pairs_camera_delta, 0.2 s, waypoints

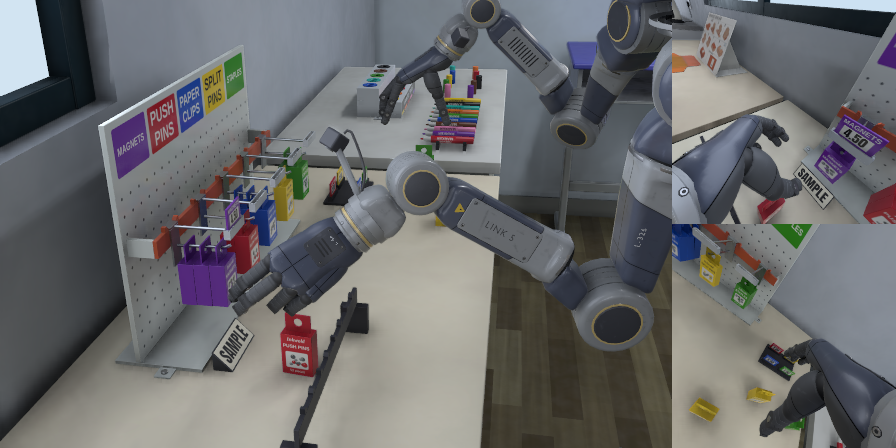R 153 -202 1460, 3 92 40, -97 -6 22, 96, tips 15 -12 123, 21 106 124, 4 106 125, -13 107 122, -28 104 102. L -94 81 954, -54 50 67, 60 -33 73, 59, tips 15 -10 125, 24 -83 125, 6 -84 126, -10 -41 66, -22 -39 59. Base. Camera 1388, -3 -92 -40

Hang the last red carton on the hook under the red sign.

R: position x=+0 y=+0 z=+0 thumb thumb_x=+0 thumb_y=+0 thumb_z=+0 | L: position x=+1 y=+2 z=-4 rotation rx=+0.2 ry=+8.7 rz=+3.7 grip=-1 thumb thumb_x=+0 thumb_y=+0 thumb_z=+0 index index_x=+0 index_y=+0 index_z=+0 middle middle_x=+0 middle_y=+0 middle_z=+0 ring ring_x=+0 ring_y=+0 ring_z=+0 little little_x=+0 little_y=+0 little_z=+0 | base forward=+0 left=+0 turn_left=+0.0
